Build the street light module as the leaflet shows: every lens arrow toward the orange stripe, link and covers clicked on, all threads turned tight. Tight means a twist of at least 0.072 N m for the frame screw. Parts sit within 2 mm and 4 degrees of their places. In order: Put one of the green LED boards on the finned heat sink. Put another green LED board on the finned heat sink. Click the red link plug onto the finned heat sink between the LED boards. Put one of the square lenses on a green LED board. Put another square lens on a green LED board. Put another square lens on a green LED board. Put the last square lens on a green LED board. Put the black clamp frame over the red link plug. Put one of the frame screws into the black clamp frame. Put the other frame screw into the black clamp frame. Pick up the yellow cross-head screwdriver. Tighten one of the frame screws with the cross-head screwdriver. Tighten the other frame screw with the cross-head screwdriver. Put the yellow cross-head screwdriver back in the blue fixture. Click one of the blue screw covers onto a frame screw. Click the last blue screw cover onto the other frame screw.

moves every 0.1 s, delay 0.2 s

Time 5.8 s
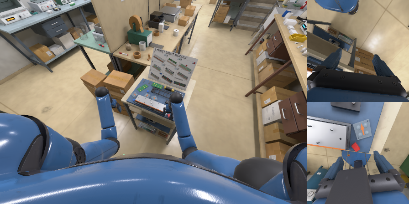C558 R539684334500600500600500492094e557651260 L427684343500600500400500508094e448651270

hold
R500497500 L500497500
R500490500e500491500 L500490500e500491500
R500482500e500482500 L500482500e500482500
R500479500e500478500 L500479500e500479500
R500481499e500480499 L500481499e500480499
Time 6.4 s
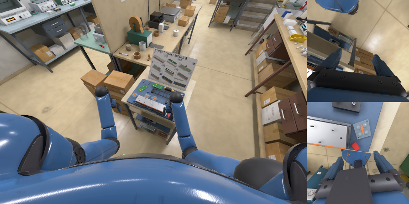C558 R539684334500600500600500492094e557652260 L427683343500600500400500508094e448652270

R500486499e500484499 L500486499e500484499
R500494500
L500499500
hold
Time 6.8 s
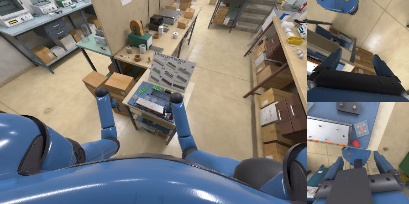C558 R539684334500600500600500492094e557651260 L427684343500600500400500508094e448651271

hold
hold
B501501499
B504506495
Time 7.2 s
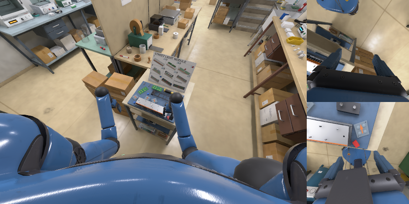C558 R539684334500600500600500492094e557651260 L427684343500600500400500508094e448651270

B509516487
B516526478
B522535470
B527543463
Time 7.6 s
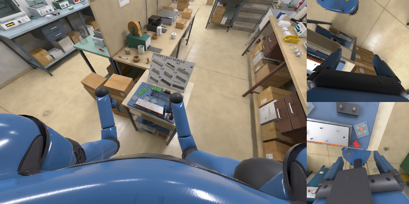C558 R538684335499600501600501492094e556651261 L426683344500600500400500508094e447651270

B531549459
B533551456
B534552454
B533551454
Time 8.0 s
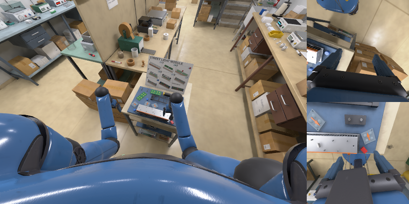C558 R539684334500600500600500492094e560651259 L427684343500600500400500508094e450651268

B531548458
B528543462
B523537468
B517529475
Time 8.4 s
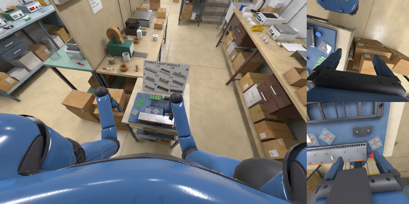C558 R539684334500600500600500492094e559651259 L427684343500600500400500508094e450650268

B511519483
B506509492
hold
hold
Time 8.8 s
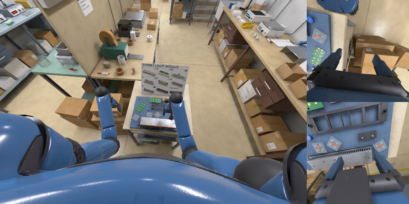C558 R540684334500600500600500492094e559651259 L427684343500600499400501508094e450650269

hold
hold
hold
hold
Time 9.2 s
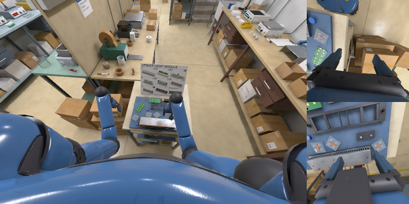C558 R539684334500600500600500492094e556651261 L426684343500600500400500508094e447651271

hold
hold
hold
R509500499500502500500 L508502502500502500468
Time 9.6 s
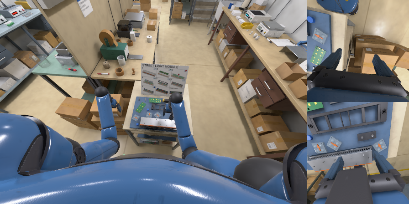C558 R539684334500600500600500492094e557651260 L427684343500600500400500508094e448650270

R519502498500506500500 L517506507500504500500
R535504497500511500500 L531510513500508500500
R550505495500515500500 L544514518500511500500
R560506494500518500500 L554517522500513500500
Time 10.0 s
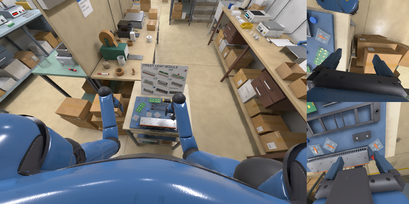C558 R545685334500600500599500486094e558651259 L432686346500600500401500512094e449651271

R566507494500519500500 L559518524501514500500
R568507493500520500500 L560519524501515500500
R566507493500520499500 L557519523501514499500
R558506494500518499500 L548516519500512499500
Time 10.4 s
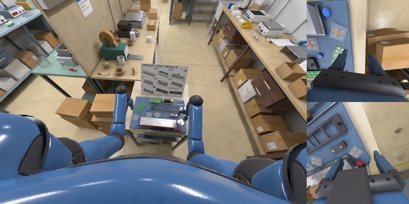C558 R572688331499600500591501459094e563652256 L456694356499600500405499533062e454649276

R549504496499515499500 L536511514500509499500
R533503497499510499500 L521506509501505499500
R517501498500505499500 L508502504501502499500
R506500499 L501500501
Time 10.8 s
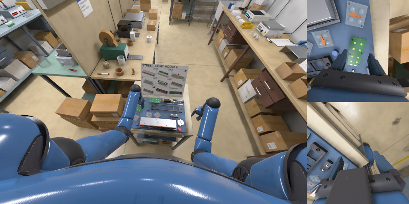C558 R596690329499600500578501437094e568652257 L475700363500600500412500548062e460646284

R502499499500501499500
L500500500500500500500
L500500500
hold
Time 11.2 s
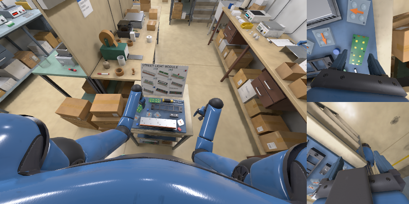C558 R599690329500600500576500435094e570651258 L476701364500600500412500548062e461645285

hold
R499500500
hold
hold
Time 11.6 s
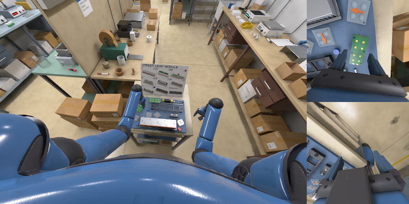C558 R599690329500600500576500435094e569651257 L476701364500600500413500548062e461645285

hold
L500504500
L500508501
L500513501
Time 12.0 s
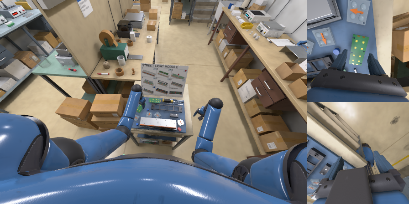C558 R599690329500600500576500435094e569651258 L476701364500600500413500548062e461645285

L500516500
L500512500
L500505500
hold
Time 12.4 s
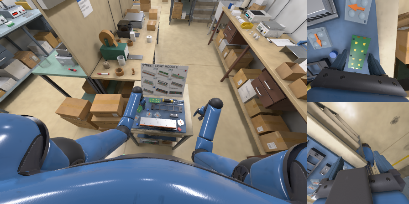C558 R599690329500600500576500435094e569651258 L476707364500600500413500548062e461645286

L500500499
L500500500501501500476
L500500500
L500500500500500500500
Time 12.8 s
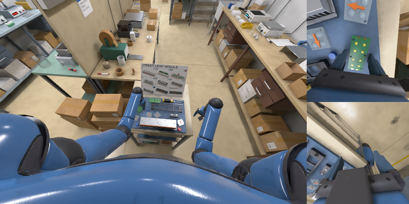C558 R599690329500600500576500435094e569651258 L476708364500600500413500549062e461645286

hold
L500500500
hold
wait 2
L501489499500501500500
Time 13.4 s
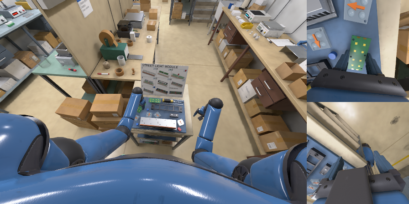C558 R599690329500600500576500435094e569651258 L476708364500600501413500549050e461645285

L502478496500503500500
L506470490500508500500
L510468482499515500500
L516478472499523500500
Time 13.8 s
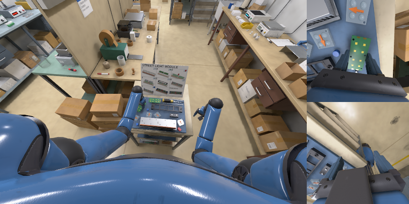C558 R599691329500600500576500435094e569651257 L477701363500600501415500552050e461646284

L522492463500530500500
L527499454500538500500
L529500450499542500500
L527500453499539501500
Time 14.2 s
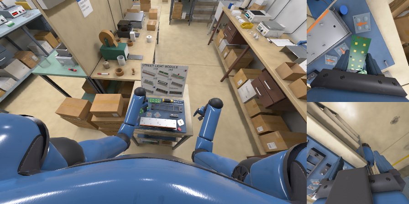C558 R599691329500600500576500435094e569651258 L485694349500600501441499581050e462649276

L524500459500534500500
L519501469499526500500
R500500500 L513501479499519500500
L507500488499511499500
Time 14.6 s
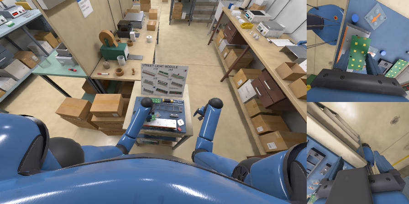C558 R599690329500600500576500435094e569651258 L497694330500600501494499600050e461652262

L503500495500504499500
L501501498500501500500
hold
hold
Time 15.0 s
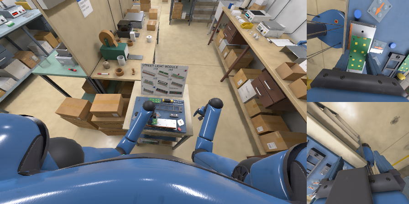C558 R599691329500600500576500435094e569651258 L500694326500600500508500600050e460653258

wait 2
L500500501
L499501501500501499500
L499504501
L500506500
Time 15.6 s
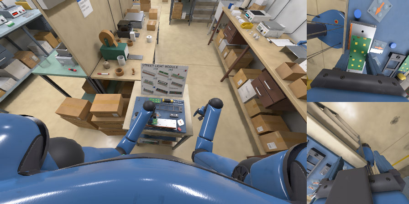C558 R599691329500600500576500435094e569651258 L500694326500600500508500600050e460653258

L500507500
L500506500
L500504500
L500502500
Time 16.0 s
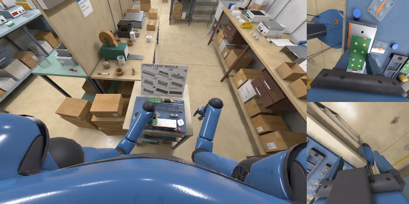C558 R599691329500600500576500435094e569651258 L499697326501600500509500600050e460653258

L500501500
hold
hold
L500501500500500500510
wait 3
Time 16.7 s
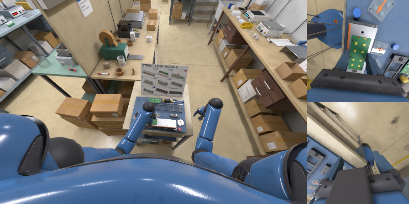C558 R599691329500600500576500435094e569651258 L499698326501600500509500600050e460653258

hold
hold
L500493500
L500486501
L500489508500500500503
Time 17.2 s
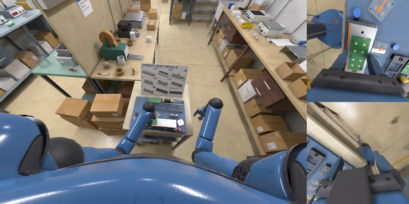C558 R599691329500600500576500435094e569651258 L499698326501600500509500600060e460653258

L500495518
L499499535
L499500551
L499500561
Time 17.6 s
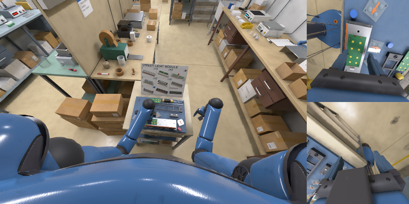C558 R599690329500600500576500435094e569651258 L499694330501600500509500600060e462652262

L498499566
L498499567501499501500
L499500565
L499503556
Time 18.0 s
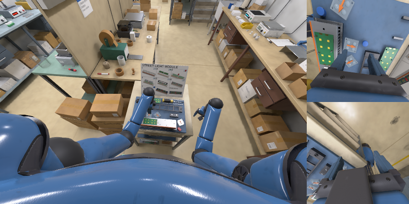C558 R599691329500600500576500435094e569651257 L498694355501600499509501600063e468646282

L499508544
L499516527
L500520512
L500514503
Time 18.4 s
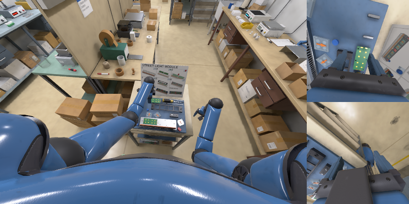C558 R599691329500600500576500435094e569651257 L497696380500600499508501600063e473631304

hold
hold
L500500500500500500500
L500500500
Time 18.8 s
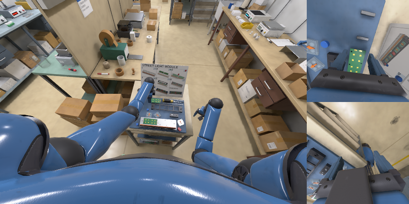C558 R599691329500600500576500435094e569651257 L497702383500600500508500600063e474628308

hold
hold
hold
L500506499
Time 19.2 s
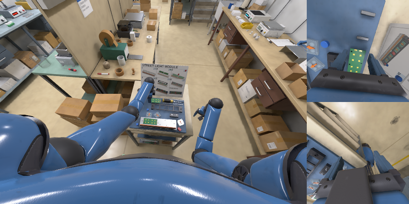C558 R599691329500600500576500435094e569651257 L497702383500600500508500600063e474628308

L500511498
L501509499
L501504500
hold
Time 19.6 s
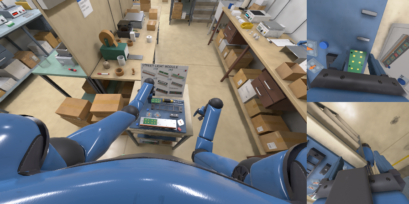C558 R599690329500600500576500435094e569651258 L497704383500600500508500600063e474627309

hold
L499500500500500500475
hold
hold
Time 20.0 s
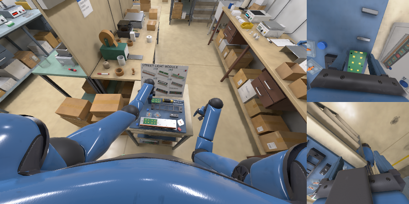C558 R599691329500600500576500435094e569651257 L497705383500600500508500600063e474627309

hold
hold
L500499499
hold
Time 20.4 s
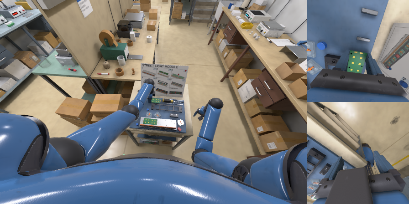C558 R599691329500600500576500435094e569651258 L497706383500600500508500600049e474627309

hold
hold
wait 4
L500488500
L500477500
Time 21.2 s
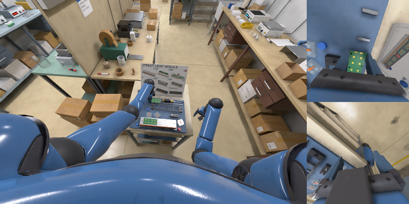C558 R599691329500600500576500435094e569651258 L497705383500600500508500600049e474627309

L501473497500496500500
L504475493500491500500
L508484488500483500500
L512495483499475500500
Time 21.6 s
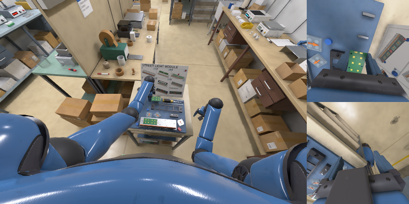C558 R599691329500600500576500435094e569651257 L498696382500600500503500600049e473629307

L517500476499466500500
L520500471500458500500
L523500467500453499500
L524500465500450499500
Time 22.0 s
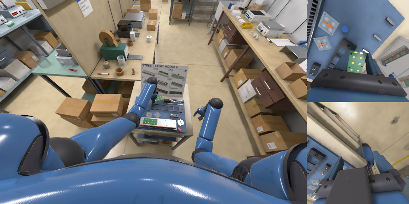C558 R599691329500600500576500435094e569651257 L504693373500600500460500592049e474634300

L524500464499448500500
L524500465499448500500
L524500466500449499500
L524500467500450499500
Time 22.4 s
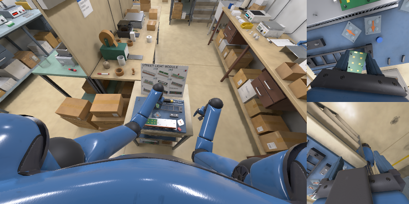C558 R599690329500600500576500435094e569651258 L515693358500600500407500538049e476640290

L524500467499450500500
L524499466499450500500
L523499466500450499500
L523500467500450499500
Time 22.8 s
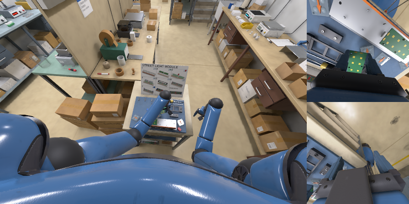C558 R599691329500600500576500435094e569651258 L526693344500600500407500463049e478644281

L522500468500453500500
L520500472500458500500
L516500477500465499500
L512500483499474499500
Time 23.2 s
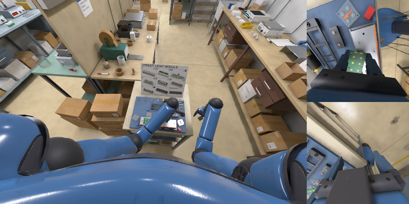C558 R599691329500600500576500435094e569651258 L536693329500600500456500410049e480646274

L508500488499482500500
L504500494500491500500
L501500498500497500500
hold
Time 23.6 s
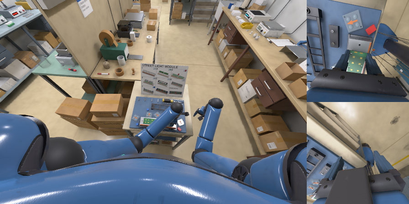C558 R599691329500600500576500435094e569651258 L541693323500600500490500400049e481647271

L500499500
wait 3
L501500500500499500500
L502501500501499501500
L501504500
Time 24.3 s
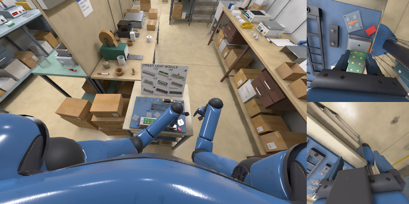C558 R599691329500600500576500435094e569651258 L541693322500600500492500400049e481647271

L500506500
L500507500
L500507500
L500506500
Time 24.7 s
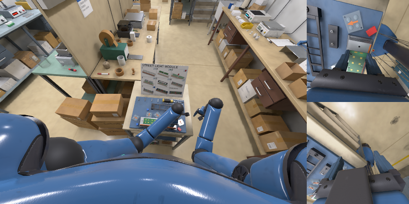C558 R599691329500600500576500435094e569651258 L542695322499600501492500400049e481646271

L500504500
hold
hold
L500500499500500500510
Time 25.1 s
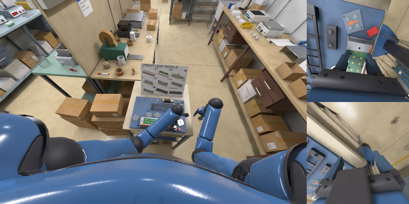C558 R599691329500600500576500435094e569651258 L542698322499600501492500400049e481646271

hold
hold
hold
hold
hold
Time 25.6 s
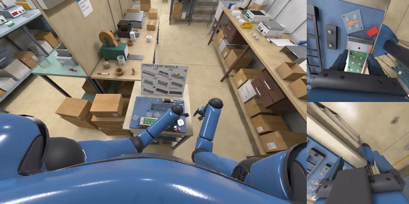C558 R599691329500600500576500435094e569651258 L542698322499600500492500400059e481647271

R503499492500499500500 L499493500
R507499482 L500486500500500500473
R512499467500498500500 L502489499500501500500
R517499454500497500500 L504495497500505500500
R519499451500497500500 L513498492500515500500
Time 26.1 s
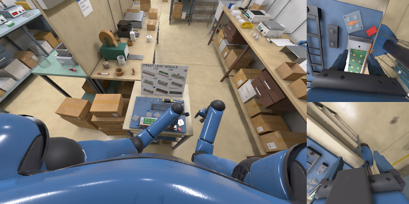C558 R601690323500600500577500436094e569652255 L542694322500600500492500400059e481646270

R516499456500498500500 L522499486500527500500
R511500470 L531500481500538500500
R506500485499499499500 L535502479500543500500
R503500495 L530510483500536500500
